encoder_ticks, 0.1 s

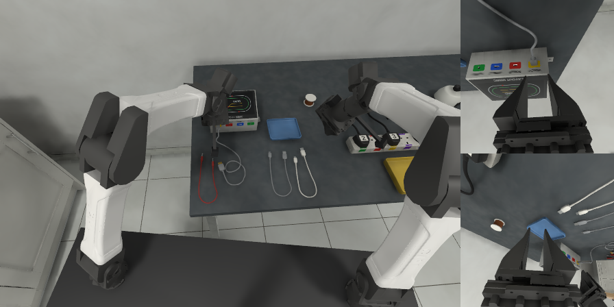R joints 1 24 91 39 78 -45, 514 -285 119, 42 21 -88, -71 68 -18, 24. L joints 28 35 83 28 112 31, 538 96 93, 63 9 -77, -17 99 -2, 36. Camera 24 6 693, 55 4 -84, 8 -100 0
2063,2319,3080,2497,2938,1541,24,2365,2447,2992,2371,3323,2402,36

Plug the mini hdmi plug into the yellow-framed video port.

2063,2319,3080,2497,2938,1541,24,2368,2433,2944,2453,3309,2415,36
